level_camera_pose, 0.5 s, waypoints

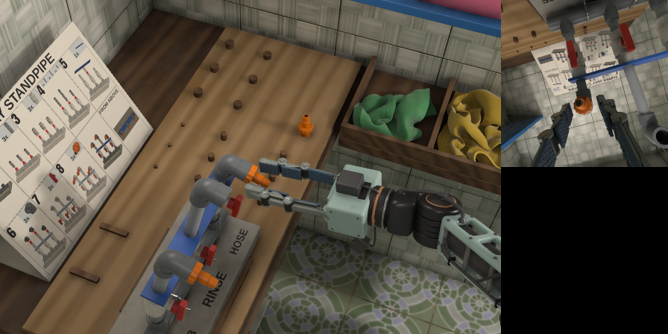R 21 891 690, -91 16 39, -40 -1 -92, 46. Base. Camera 1156, 0 78 63, 100 0 0
R505723422409516539460499408046 B500500500

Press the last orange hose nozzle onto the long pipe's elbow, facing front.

R516710423413513548451484415046
